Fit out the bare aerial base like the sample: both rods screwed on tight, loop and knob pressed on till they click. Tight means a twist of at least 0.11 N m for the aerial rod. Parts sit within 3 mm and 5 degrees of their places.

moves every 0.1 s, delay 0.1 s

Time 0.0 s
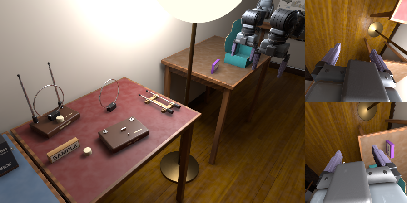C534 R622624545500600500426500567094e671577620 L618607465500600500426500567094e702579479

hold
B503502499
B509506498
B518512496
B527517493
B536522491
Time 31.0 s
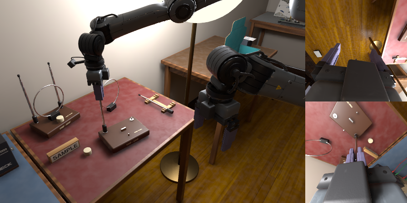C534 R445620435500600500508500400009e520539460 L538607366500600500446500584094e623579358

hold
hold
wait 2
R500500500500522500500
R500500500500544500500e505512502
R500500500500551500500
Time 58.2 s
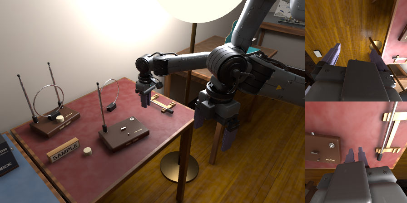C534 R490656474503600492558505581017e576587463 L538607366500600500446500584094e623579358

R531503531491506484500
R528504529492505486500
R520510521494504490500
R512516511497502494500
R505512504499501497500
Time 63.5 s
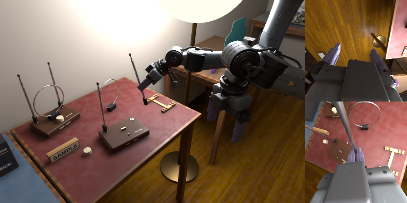C534 R485628468434574511527510596008e611590465 L550607375500600500457500590094e632579356

hold
hold
R501501500
hold
hold
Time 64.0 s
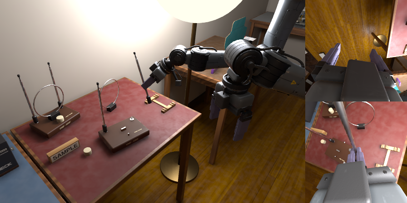C534 R487627469434574512528509595008e613590465 L550607376500600500458500591094e633579356

hold
R492501494502498504500
R483503488505495509500
R477504483506493512500
R475505481507492513500
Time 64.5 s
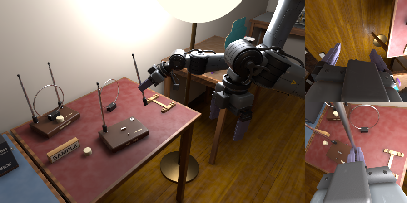C534 R482628466427567512523507597008e612590465 L550607376500600500458500591094e633579356

R475506480507492514500
R477508481507493513500
R485515488504496508500
R494520495502498504500
R499514499
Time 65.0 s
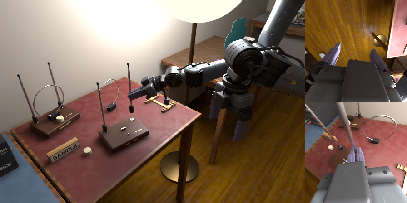C534 R471634457414550510511500599008e606588464 L550607376500600500458500591094e633579356

R500505500
hold
hold
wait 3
R499500500
hold
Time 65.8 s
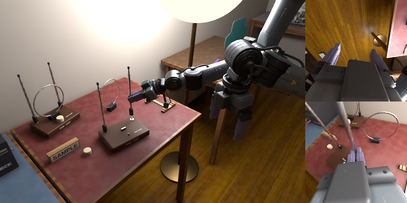C534 R471637457414550510511500599008e605588464 L551607376500600500458500591094e633579356

hold
hold
R501507499
R502512499499500499500
R501512499
R500508500
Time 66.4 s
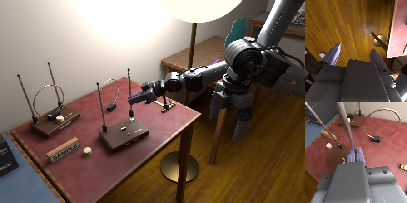C534 R471640457414550509511500599008e604588464 L551607376500600500458500591094e633579356

R500504500
hold
hold
R500502500
R500504500500500500514
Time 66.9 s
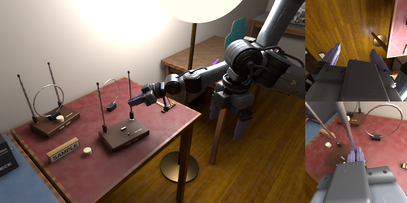C534 R471642457414551509511500599008e604588464 L551607376500600500458500591094e633579356

hold
hold
hold
R500498500
R500487500500500496500
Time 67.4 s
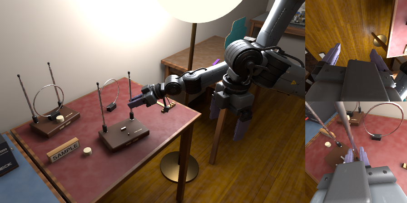C534 R471643457414551509511500599022e603588464 L551607376500600500458500591094e633579356

R500475500499500492500
R499467500499500488500
R500467500499500485500
R500473500498500483500
R501481500498500483500
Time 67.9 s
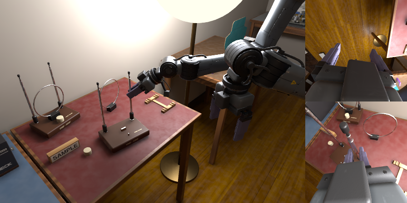C534 R471628457426567508511500599022e602587464 L550607376500600500458500591094e633579356

R501485500498500483500
R500487499498500482500
R500490500498500482500
R500494501498500483500
R501497500498500483500
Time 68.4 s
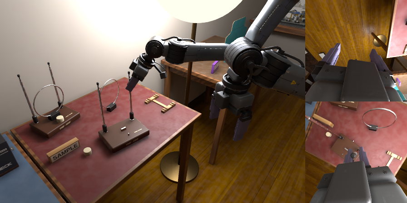C534 R472621457451587505511500599022e589583463 L550607376500600500458500591094e633579356

R501498500498500482500
R501499500498500483500
R501499500498500483500
R501499500498500483500
R500498500499500484500
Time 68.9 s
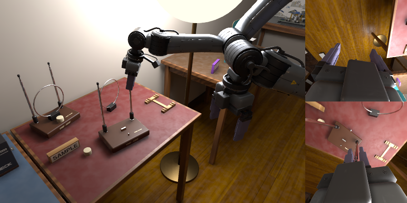C534 R472621457482598502511500599022e573573463 L551607376500600500458500591094e633579356

R501498500499500487500
R502498500499500491500
R501499500499500495500
hold
hold
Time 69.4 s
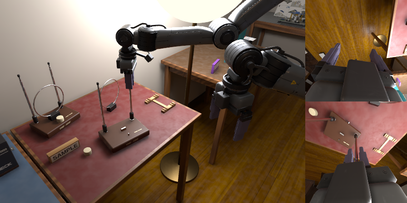C534 R473620457500600500511500599022e563564462 L551607376500600500458500591094e633579356

R501500500500500500478
R500501500
hold
hold
hold
hold
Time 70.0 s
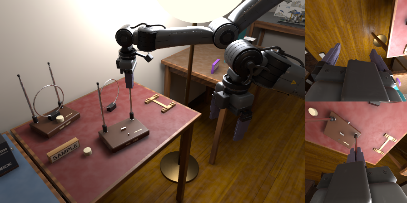C534 R473620457500600500511500599008e563564462 L551607376500600500458500591094e633579356

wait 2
R500500500500522500500
R500500500500544500500
R500500500500551500500
R500500500500551500500
R500500500500551500500
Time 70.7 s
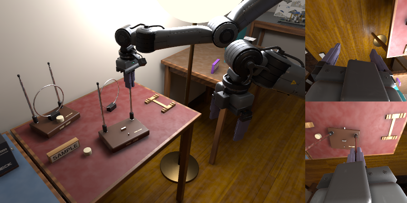C534 R473620457500600500567500575008e561562460 L551607376500600500458500591094e633579356

R500500500500552500500
R500500500500552500500
R500500500500551500500
R500500500500551500500
R501500500500552500500
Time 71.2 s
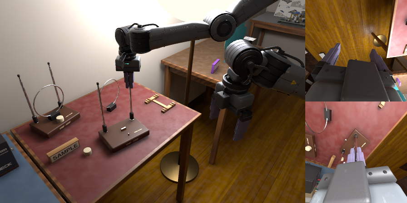C534 R473620457500600500599500485008e556555455 L550607376500600500458500591094e633579356

R501500500500552500500
R501500500500552500500
R501500500500551500500
R501500500500549500510
R500500500500540500508
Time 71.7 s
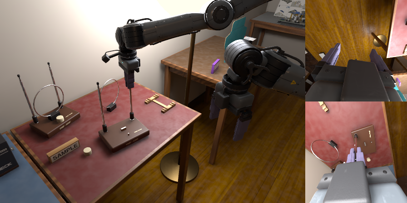C534 R473620457500600500542500409008e551545451 L550607376500600500458500591094e633579356

R500500499500528500500
R500500499500515500500
hold
hold
hold
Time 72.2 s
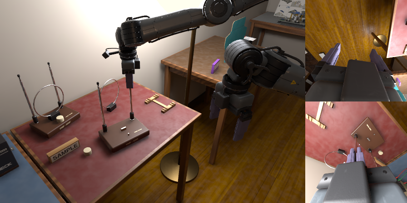C534 R473620457500600500507500400014e549541450 L550607376500600500458500591094e633579356

hold
hold
R500500501500478500500e504509501
R500500501500456500500
R501501500500449500500
R500500500500448500500
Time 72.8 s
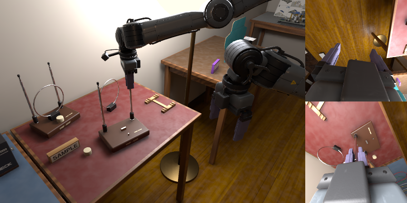C534 R473620457500600500539500408016e550544450 L551607376500600500458500591094e633579356

R500500500500448500500
R500500500500448500500e510518508
R500500500500448500500
R500501500499449500500
R500501500499449500500
